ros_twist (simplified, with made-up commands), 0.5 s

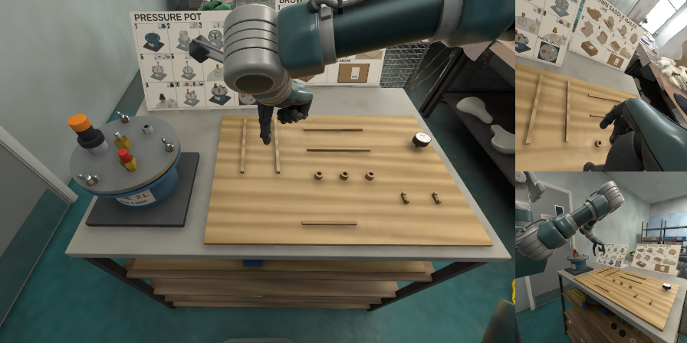R 496 -39 215, 0 0 -100, 85 -52 0, 36, tips 15 12 124, 15 82 125, 6 44 74, -10 40 66, -22 39 59. Base. Head 0 52. Camera 129 -2 540, 62 0 -79, 0 -100 0

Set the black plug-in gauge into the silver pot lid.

twist: {linear: {x: 0.066, y: -0.218, z: -0.061}, angular: {x: 0.00, y: -0.01, z: -0.39}}
gripper: {position: 0.036}
thumb: {thumb_x: 0.000, thumb_y: 0.000, thumb_z: 0.000}
index: {index_x: 0.000, index_y: 0.000, index_z: 0.000}
middle: {middle_x: 0.000, middle_y: 0.000, middle_z: 0.000}
ring: {ring_x: 0.000, ring_y: 0.000, ring_z: 0.000}
little: {little_x: 0.000, little_y: 0.000, little_z: 0.000}
cmd_vel: {linear: {x: 0.000, y: 0.000}, angular: {z: 0.000}}
head: {pan: 0.00, tilt: 0.00}
